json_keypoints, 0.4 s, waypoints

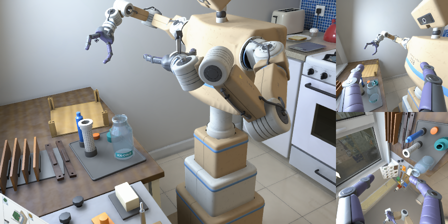R 420 -352 401, 61 60 -52, -68 6 -73, 81, tips 0 -49 146, 0 49 147. L 320 149 500, -28 -96 -7, -96 28 2, 126, tips 0 75 146, 0 -74 147. Base. Camera 759 990 773, -40 -80 -45, -88 47 -4
{"right": {"points": [347.2, -424.1, 463.3, 454.9, -355.3, 438.0, 385.7, -349.0, 364.0], "thumb": [0.0, -49.5, 146.3], "index": [0.0, 48.6, 146.6]}, "left": {"points": [353.7, 263.9, 508.9, 249.7, 169.7, 501.8, 389.9, 128.5, 499.1], "thumb": [0.0, 74.6, 146.0], "index": [0.0, -74.1, 146.5]}, "base": [0.0, 0.0, 0.000]}

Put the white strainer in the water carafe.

{"right": {"points": [401.5, -379.9, 398.0, 510.4, -325.2, 351.3, 424.8, -282.1, 314.9], "thumb": [0.0, -49.5, 146.2], "index": [0.0, 49.0, 146.5]}, "left": {"points": [354.9, 263.5, 508.6, 250.9, 169.4, 501.6, 391.0, 128.1, 498.9]}, "base": [-0.1, -0.1, 0.000]}
